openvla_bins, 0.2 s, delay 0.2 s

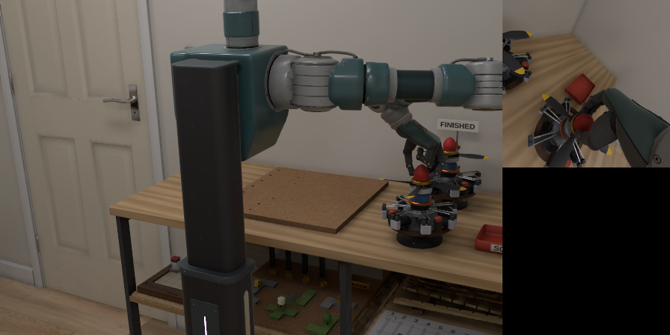R 428 10 1597, 3 95 32, 94 8 -33, 29, tips 16 22 124, 24 64 126, 7 68 125, -10 42 56, -22 42 51. Base. Camera 695, -5 -95 -30

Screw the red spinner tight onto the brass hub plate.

128 128 128 128 128 128 38 128 128 128 128 128 128 128 128 128 128 128 128 128 128 128 128 128 128
